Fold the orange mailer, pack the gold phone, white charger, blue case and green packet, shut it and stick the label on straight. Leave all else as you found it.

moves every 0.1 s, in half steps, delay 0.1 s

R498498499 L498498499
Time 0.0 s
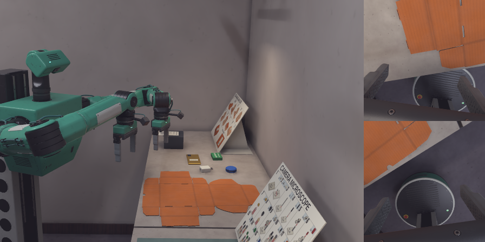C515 R447640627499600500466500406110e397598550 L478657711500600501466501406110e457615800

B502505504
B507517514
B512531525
R505500511 B516541532
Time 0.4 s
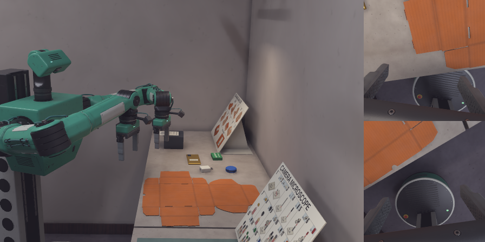C515 R454640636500600501470501405110e407598558 L481656721500600501470501405110e457615810

B516543534
B514537529
B509524519
hold
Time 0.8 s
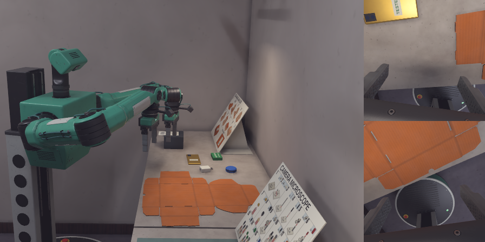C515 R470640662499600499478499402110e428598578 L490657748499600500479500402110e457615833

hold
hold
hold
hold
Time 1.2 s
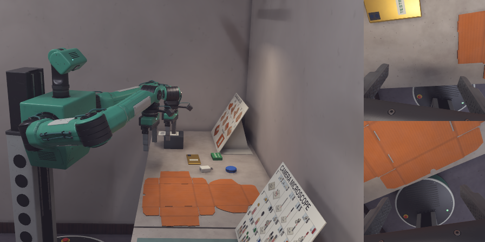C515 R469640660499600500478500402110e428598577 L488656746500600501478501402110e457615832

hold
hold
hold
R529518469499496494460 L523512468499494494460
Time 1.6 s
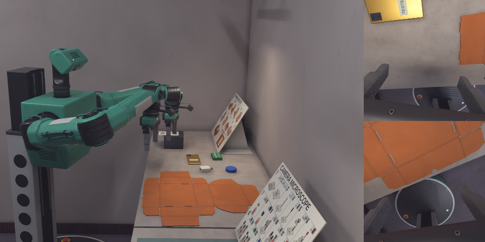C515 R469640660499600500478500402110e429598578 L489657747499600501479501402110e457615833

R563536441498492490460 L551526437498488486460
R579546424500490490460 L562534421499486484460
R577546425500488488460 L560530421499486484460
R574542429500488486460e487528480 L556530424497486482460
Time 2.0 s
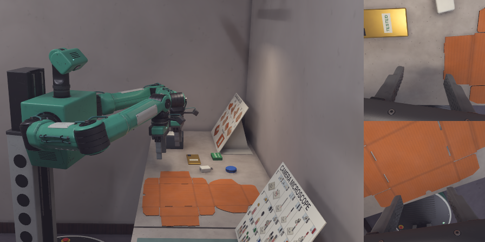C515 R485650646507600500485501401049e426606572 L501663732510600501488502401043e467617820

R574540431498490486460 L557530426497484482460
R574542431498490488470 L559530428497484482476e539508429
R576544429498490488500 L559530426497486482500e536510425
R576542431500490486500 L559528426497486482500e532510426
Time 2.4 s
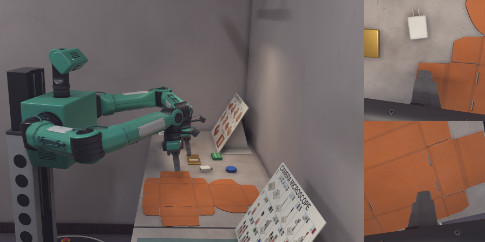C515 R502660631515599500493501400000e424612569 L514670716522598501500501400000e476619805

R574540433500490486500 L554526432497488484500
R574542433498490488500 L532516460498492490500
R574540433498490488500 L510504486
R573538435498490486500
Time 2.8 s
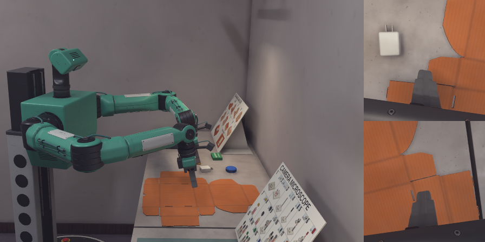C515 R518669616523597501501501400000e424618569 L522675707529596502506500400000e479620795

R569536438498490486500 L498496502500500498500
R543522463
R514506488
hold
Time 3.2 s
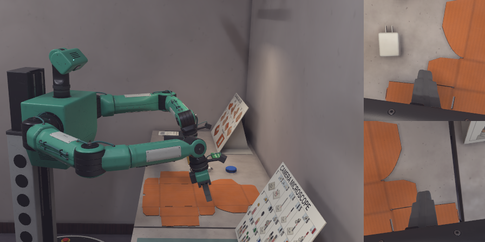C515 R528675607529596502505500400000e426622570 L522674707529596502506500400000e479620795

hold
hold
hold
R499496504
L498498502
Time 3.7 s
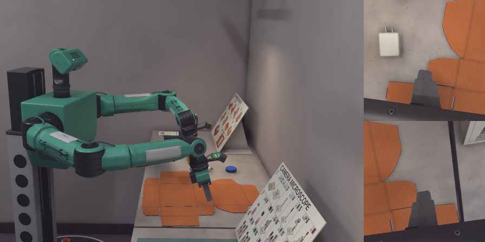C515 R528675607529596501505500400000e426622570 L522674707529596502506500400000e479620795

R499496504
hold
hold
hold
R498528500 L498526502
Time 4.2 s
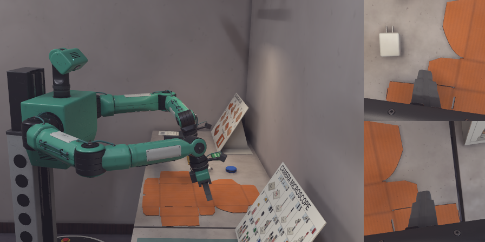C515 R528675607529596501505500400000e426622570 L522674707529596502506500400000e479620795

R498558500 L499556504
R498574500 L501570506
R500566500 L503564506
R498548500 L499546504e500522498
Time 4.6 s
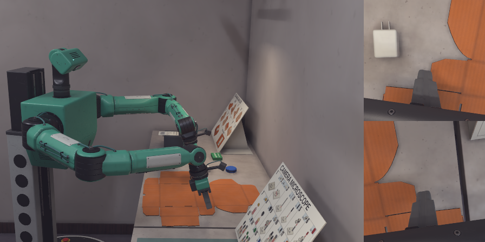C515 R528687607529596501505500400000e426628570 L523686708529596502506500400000e479627796

R498530502 L498528500e501508496
R497514507e505506505 L497512496e502506489
R498502512 L498502490
R499502516 L500498488
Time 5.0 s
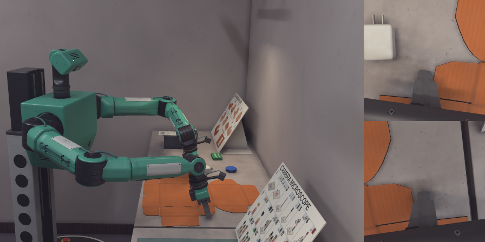C515 R528693608529596501505500400000e426629571 L523692708529596502506500400000e480628794

R497502517 L500500488
R498502514502498500500
L500498498
hold
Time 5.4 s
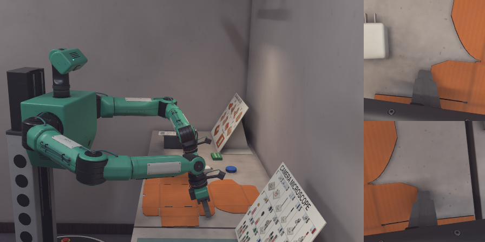C515 R528693609529596501505500400000e427629571 L523692706529596502506501400000e480629793

hold
L497492496
L497484496
L499478494
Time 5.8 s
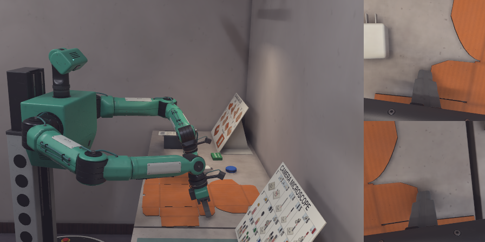C515 R528693609529596501506499400000e427629571 L523691706529596503506501400000e480628793

L499476494
L499474492
L498470490
L499468484
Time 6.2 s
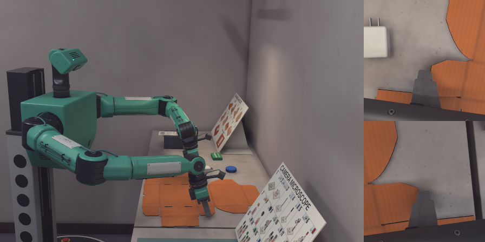C515 R528693609529596501506499400000e427629571 L523685704529596503506501400000e480626792

L500466478
L500464465
Re505506505 L500468453e511482456
L501484443e511490445
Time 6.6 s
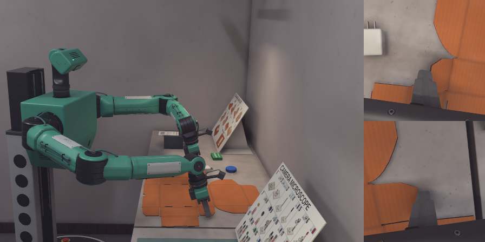C515 R528693609529596501506499400000e427629571 L523678698529596503506501400000e482622786

L502504437e510504440
L502514437492502499500e510512448
L502516439486504498500
L503526445484506499500
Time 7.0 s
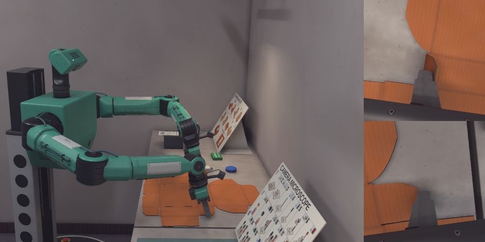C515 R528693610529596502506500400000e427629571 L524680684530595497505496400000e484624775

L502536451484506499500
L501538467486504498500
L499536482488504500500
L499530492490502500500
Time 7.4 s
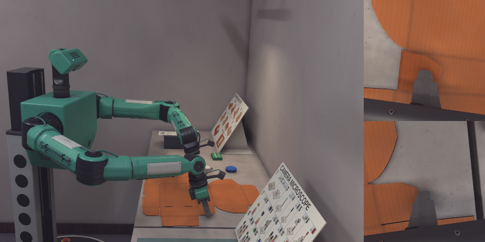C515 R528693610529596502506500400000e427629571 L525689676530595487501486401000e484631773

L500522498494502499500
R498502502 L500514500
hold
R500500500
hold
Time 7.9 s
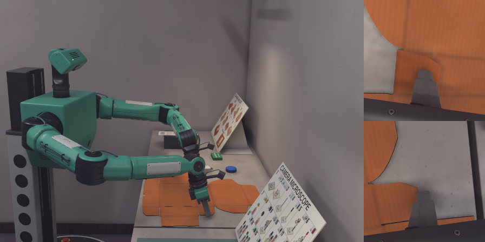C515 R528693610529596502506500400000e427629571 L525690676530594484500483402000e483633774

hold
R499500504
R499500508
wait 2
R499494504
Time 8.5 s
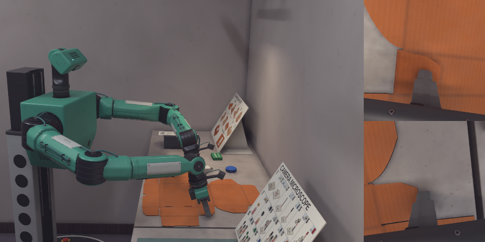C515 R528693610529596501506500400000e427629571 L525690676530594484500483401000e483633774

R498486502
R498478502
R499476504
R499474508
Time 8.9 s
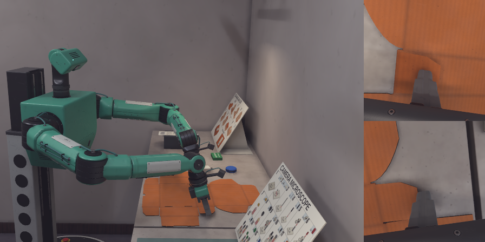C515 R528690610529596502506500400000e427628571 L525690676530594484500483401000e483633774

R498472511
R499468516
R498466523
R498464539
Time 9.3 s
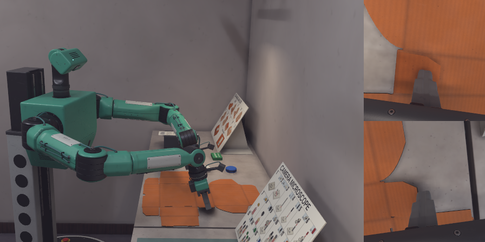C515 R527684612529596502506500400000e427625572 L525690676530594484500483401000e483633774

R497468555
R496486572
R496510578504498501500
R498522573512496500500
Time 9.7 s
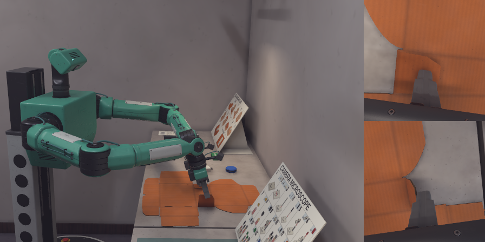C515 R527679624529596502506500400000e431624576 L525690676530594484500483401000e483633774

R497528569518496501500
R497542553518494501500
R496550539516494501500
R498542523512496500500
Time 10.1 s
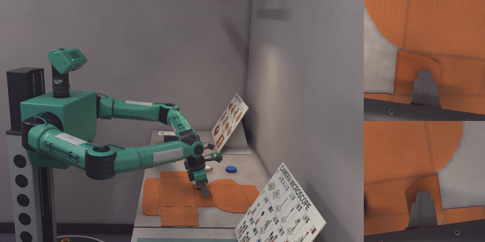C515 R526686638528595515510512401000e433631578 L525690676530594484500483402000e483633774

R499522506 L499508504502498500500
R499476480494502499500 L498474525510496500500
R495438454482506499500 L490440550521494503500e503450506
R473432432477508498500 L467432570520494501500
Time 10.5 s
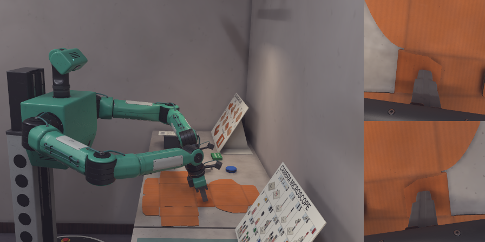C515 R526687636528595515510513401000e432628577 L525687679530595489502488401000e484627775

R448456419482506499500e458462452 L440454581518494499500
R429482424490504500500 L419478572512496500500
R415494437494502501500 L408492558509498503500e490490550
R404502449 L398502543e492496536
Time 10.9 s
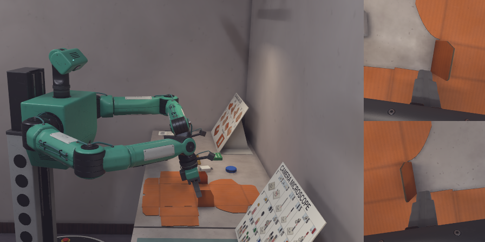C515 R514679620530595503506501400000e419622564 L511678694530595500506499400000e482622787

R400504458 L394506534e493500530
R396508460 L391508530
R399508462 L391508530
R399508462 L391508530
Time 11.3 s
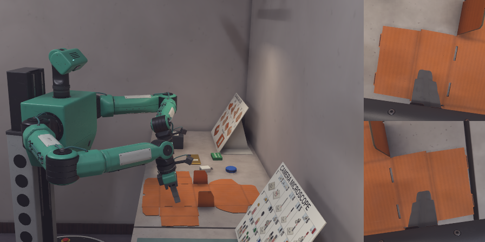C515 R493680610530596502506500400000e399623552 L488679701530596502506500400000e480623793

R405506465 L399506529e499504506
R442504479 L436504519
R479502495 L477502508
hold
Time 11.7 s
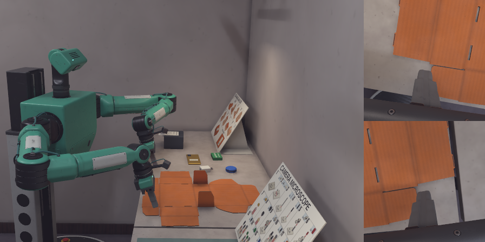C515 R477681604530595502506500400000e386624547 L472680705530595502506500400000e480623794

hold
R500528502 L498530498
R500556502498500498500 L498558498
R500556502 L500556498
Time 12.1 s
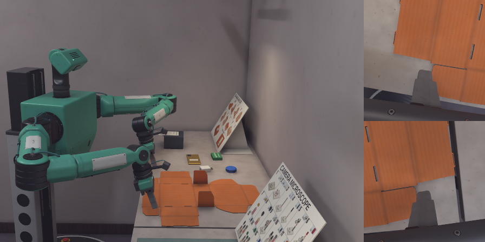C515 R477686604529596502506500400000e387626547 L472685705529596502506500400000e480627793

R499536504 L500534500
R497516509 L499516496
R498502512 L498504490
R497504517 L500500488
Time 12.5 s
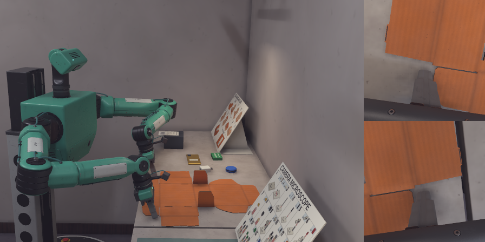C515 R477692605530595501506499400000e388628548 L472692704529596502506500400000e480630791

R497504519e513496504 L500500488
L501500492
hold
hold
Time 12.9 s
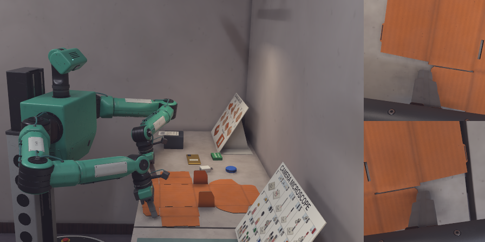C515 R477692606530595500505498400000e389627548 L472692702529596503506501400000e481631789

L500492498
L499486496
L499480494
L501476494
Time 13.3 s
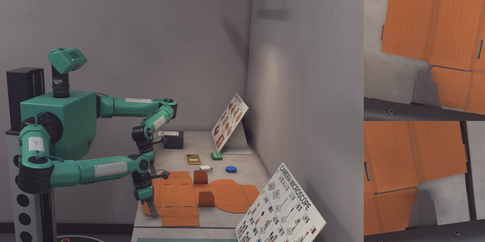C515 R477692606530595500505498400000e389627548 L472690702529596503506501400000e481629789

L501472492e503478491
Re507504503 L500470490
L499468484
L500466478
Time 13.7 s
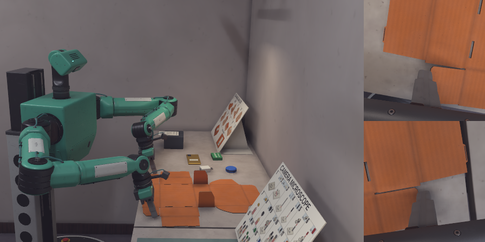C515 R477692606530596500505498400000e389627548 L472684700529596503506501400000e482624787

L501466467
L502468453
L503486443
L502504439
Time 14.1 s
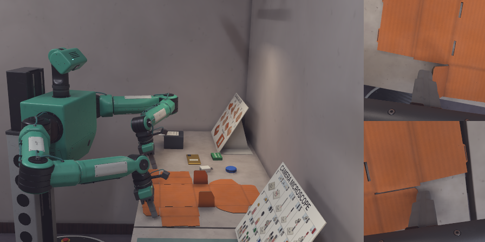C515 R477692607530595500506498400000e389627548 L473678692529596502506501400000e483622778

L502510439492502499500
L502514439486506498500
L501526445484506499500
L502536453484504499500
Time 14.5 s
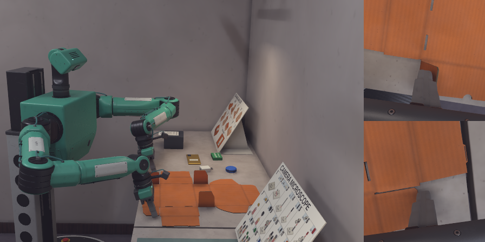C515 R477692607530595500506499400000e389627548 L473681679530595496504494400000e484626769

L501540467484504499500
L499536482488504498500
L499530494492502499500
L500524498494502501500
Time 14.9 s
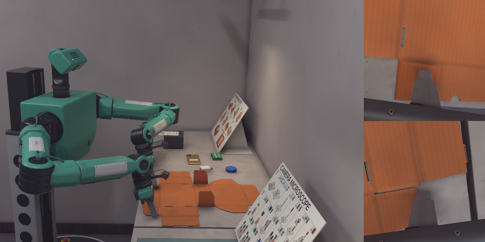C515 R477692607530595500506499400000e389627548 L474689672530594486501485401000e484633769

R499504504
R500504502502500502500 L500516500
hold
hold
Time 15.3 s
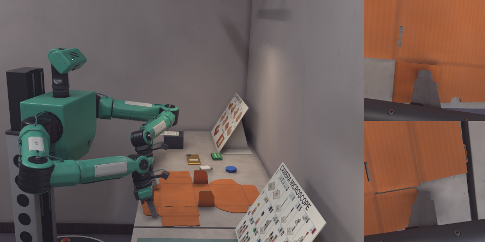C515 R477692607530596501506499400000e389627548 L474690672530594483500482402000e483634770

R499504506
R499504508
R500504510
hold
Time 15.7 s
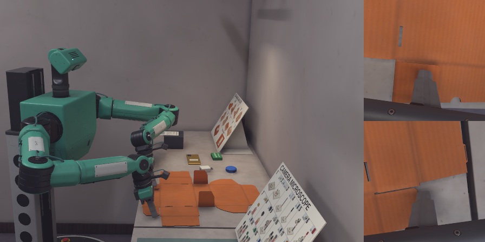C515 R477692607530596501505499400000e389627548 L474690672530594484500483401000e484634770

hold
R499496506
R499488504
R499480504
R499476506
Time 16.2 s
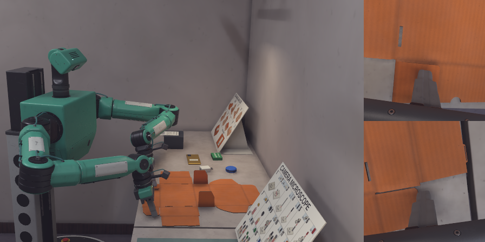C515 R477691607529596501505499400000e389626548 L474690672530594484500483401000e484634770

R500474510
R500470512
R499466518
R498464525
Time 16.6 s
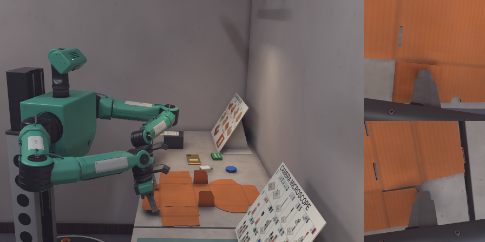C515 R477686608529596501505499400000e390625548 L474690672530594484500483401000e484634770

R497464541
R496468559
R496488574
R497510580506498501500e548504519
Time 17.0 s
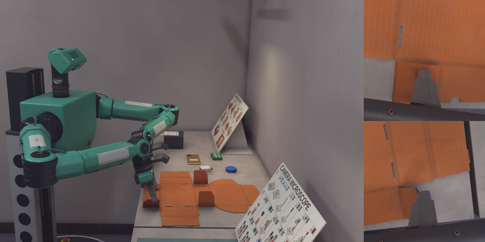C515 R476678617529596501505499400000e397623551 L474690672530594484500483401000e484634769

R496520576512496500500e537508518
R497528569518494501500
R497542555518494501500
R498548539518494501500
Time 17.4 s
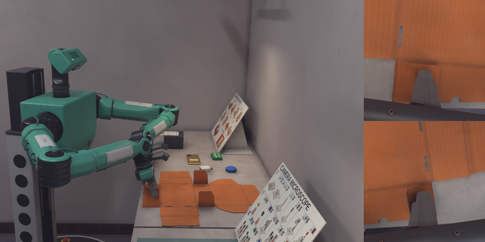C515 R475684633528595511508509401000e403626554 L474690672530594483500483402000e484634769

R498542523512496500500
R499524508 L499510504502500500500
R499480492494502501500 L499478516511498502500e503472495
R498446478482506503500e511462502 L495442531521494503500
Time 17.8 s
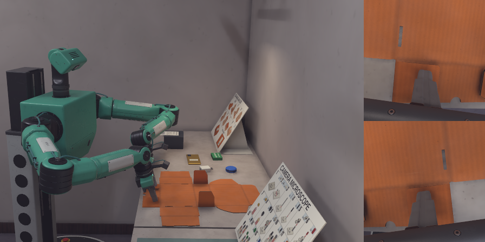C515 R475690636528594518510515402000e403629554 L474690672530594485500484401000e484631769

R497420468477506508500 L488418538523492492500
R500418465478506512540 L478422540521492480500
R523440470486504514540 L476442536515494467500
R551466477494502515540 L480462528508498460536e495438466
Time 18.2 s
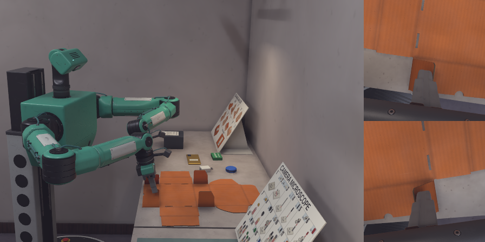C515 R476675629522597502506501400008e407619556 L471674680539592501505499400000e484618764

R572488492498500512540 L488480516502500473500e494452479
R573502502499500508540 L495492507500500490500e499484494
R547504504499500504540 Le500500498
R515500504498500500531
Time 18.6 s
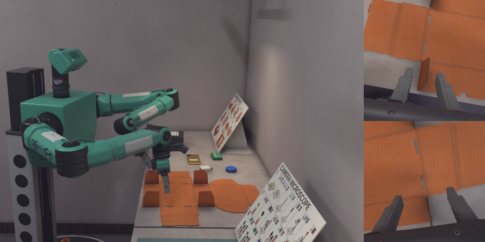C515 R491673627513599501505500400089e416618562 L469671683553584503506500400036e483611761

R498498500
hold
hold
hold
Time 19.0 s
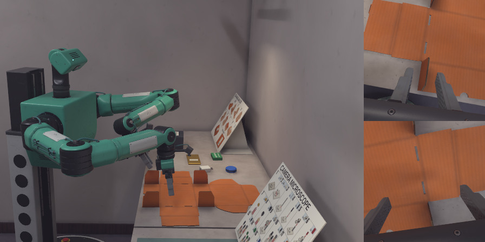C515 R491673627514599500505500400110e417618563 L469670682553585503506500400036e483611761

hold
R498500502 L498502502
hold
hold
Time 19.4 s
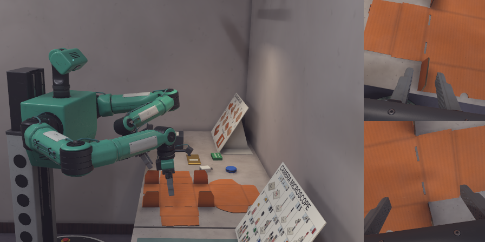C515 R491673627514599500505500400110e417618563 L469671683553585503506500400036e483612761

hold
R531522505 L500516502500500490500e498488486
R564548506 L505536503501500480500e495478468
R565570503 L507544503502500475500e498490464
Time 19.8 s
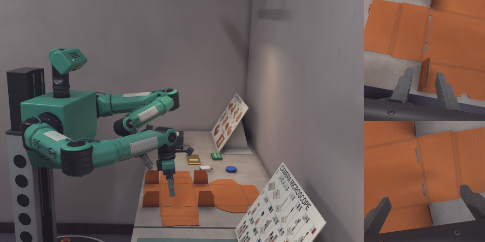C515 R496677628514599500505500400110e421620566 L469674683558582503506500400036e483609758

R549574502 L505540503500500478500e498510466
R525560502 L500524502500500486500e498512478
R507544503
R498532502 L498498502500500498500
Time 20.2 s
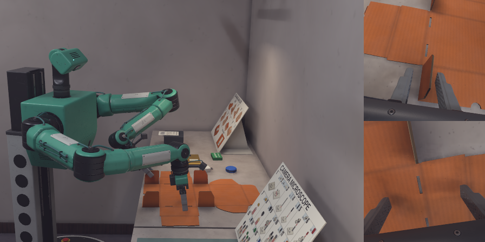C515 R505691628513599500505500400110e425627570 L470681683568573504505500400036e483610752

R498528502
R498530500 L500500502500500500464
hold
hold
